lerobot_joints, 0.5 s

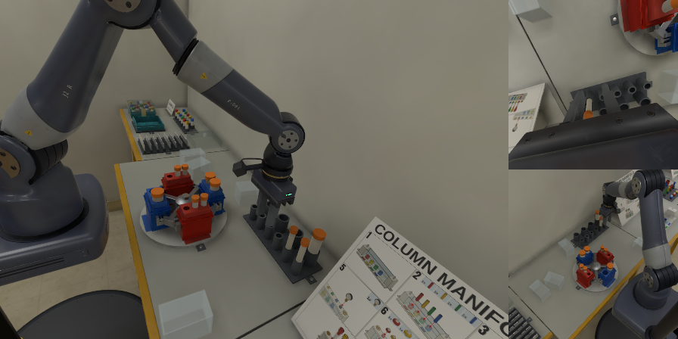R joints 26 43 77 0 61 -27, 510 -223 963, -1 0 -100, 0 100 0, 33. Torso joints 540. Base. Camera 195 -583 1363, 50 70 -50, 85 -50 15
{"j1.pos": 26.4, "j2.pos": 43.3, "j3.pos": 76.6, "j4.pos": 0.0, "j5.pos": 60.6, "j6.pos": -26.5, "grip.pos": 30, "t1.pos": 539.9, "forward.pos": 0.0, "left.pos": 0.0, "turn_left.pos": 0.0}

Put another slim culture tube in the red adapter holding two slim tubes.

{"j1.pos": 29.9, "j2.pos": 58.1, "j3.pos": 50.9, "j4.pos": -0.1, "j5.pos": 71.2, "j6.pos": -30.0, "grip.pos": 30, "t1.pos": 539.9, "forward.pos": 0.0, "left.pos": 0.1, "turn_left.pos": 0.0}
